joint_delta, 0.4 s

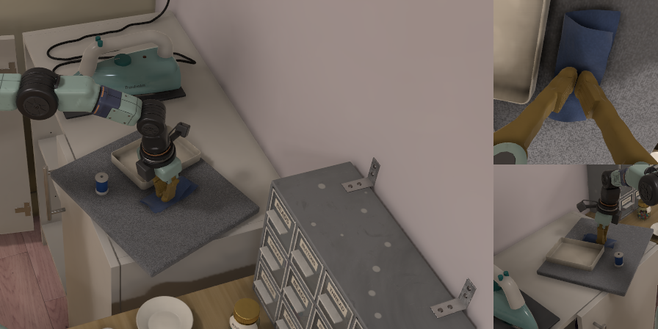R joints 25 78 34 8 60 -43, 480 -167 33, 19 5 -98, 24 -97 0, 1. Torso joints 722. Camera -65 -1219 1233, 42 60 -68, 87 -49 11

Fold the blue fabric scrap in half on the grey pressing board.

R503524453498523501505
